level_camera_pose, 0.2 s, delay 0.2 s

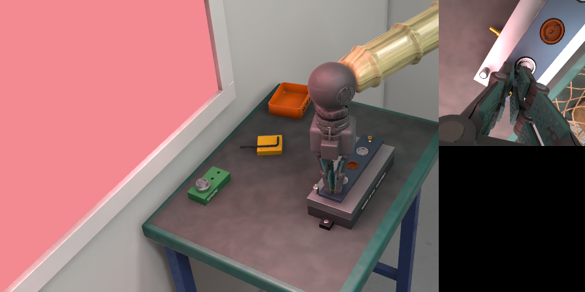R 123 855 919, 1 100 0, 96 0 -30, 8. Camera 1746, -8 62 78, 99 13 0
R531714480501600500596500470008

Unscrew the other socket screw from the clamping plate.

R528714479500600500585500552000
